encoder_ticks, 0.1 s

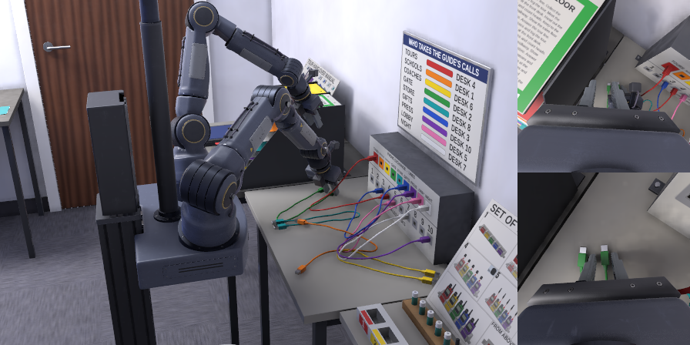R joints -51 84 -18 63 1 18 7, 532 260 17, 38 32 -87, 63 -77 0, 28. L joints 9 13 8 112 -59 39 66, 491 321 245, 43 25 -86, 50 -87 0, 28. Torso joints 531. Base. Camera -91 -1559 938, 18 90 -40, 98 -21 -3
1472,3009,1847,2766,2054,2252,2131,28,2145,2197,2135,3323,1373,2497,2802,28,531,0,0,2048

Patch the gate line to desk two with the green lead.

1472,3009,1847,2766,2055,2252,2131,0,2145,2197,2135,3323,1373,2497,2802,28,531,0,0,2048
